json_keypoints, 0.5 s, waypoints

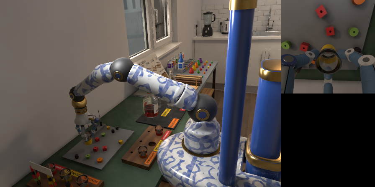R 649 66 91, 1 0 -100, 45 89 0, 40, tips 0 -28 147, 24 15 147, -24 14 146. Base. Camera -103 709 707, 48 -79 -39, -87 -48 -9
{"arm": {"points": [647.2, 66.2, 211.5, 635.2, 39.0, 91.4, 662.3, 92.3, 91.5], "thumb": [0.0, -27.7, 146.6], "index": [24.0, 15.2, 146.6], "middle": [-23.8, 13.9, 146.1]}, "base": [0.0, 0.0, 0.000]}

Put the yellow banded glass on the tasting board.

{"arm": {"points": [469.9, -15.7, 222.4, 460.1, -36.8, 102.5, 480.7, 3.6, 102.3], "thumb": [0.0, -18.2, 142.9], "index": [12.4, 7.0, 141.8], "middle": [-14.0, 8.1, 142.6]}, "base": [0.1, 0.0, 0.000]}
